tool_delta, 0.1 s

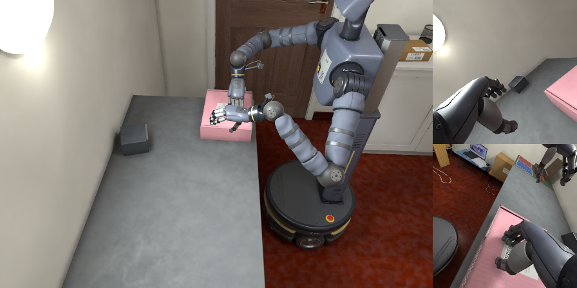R 128 984 1252, 14 99 7, -18 9 -98, 37, tips 15 20 124, 21 74 125, 4 71 124, -12 73 121, -28 77 109. L 33 872 994, -48 87 12, 84 50 -21, 69, tips 15 -4 124, 21 -89 125, 4 -89 125, -13 -89 122, -27 -92 108. Base. Camera 1879, 1 70 71, 100 -1 0

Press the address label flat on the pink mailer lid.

R497508504501501500506t500501500i500500500m500513504r499503501l500499500 L499500501500500500499t500500500i500500500m500500500r500500500l499500500 B500500500
